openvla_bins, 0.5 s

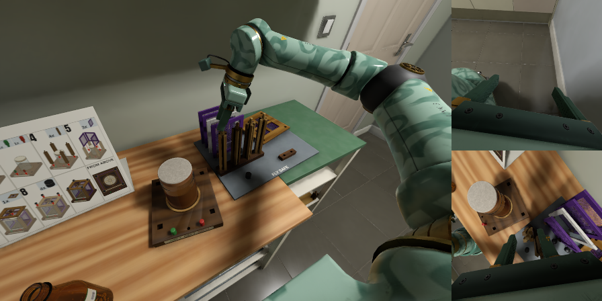R -15 -86 505, -33 69 64, -7 -70 71, 43. L -223 902 338, 32 95 4, -93 33 -15, 110. Base. Head -27 44. Camera 1350, 0 -72 -70

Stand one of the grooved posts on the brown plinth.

129 156 154 128 135 136 101 128 128 128 128 128 128 255 128 128 128 128 128
